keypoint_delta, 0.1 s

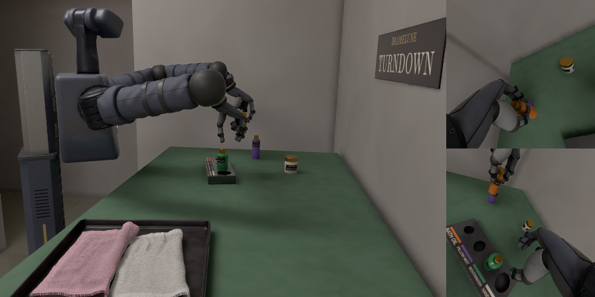R 29 260 1367, -1 100 0, 87 0 49, 47, tips 15 16 124, 24 78 126, 7 78 125, -10 40 64, -22 39 57. L 85 225 1599, 0 100 0, -96 0 -29, 21, tips 15 -28 124, 24 -64 125, 6 -65 125, -10 -43 56, -22 -42 50. Base. Camera 404, 0 21 98, 100 -1 0

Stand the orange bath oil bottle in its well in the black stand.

R529495477494500502506500497t500500500i500500500m500499500r500500501l501500502 L466519472514499504487499495t501487496i499508498m500506498r500500500l501501501 B500500500
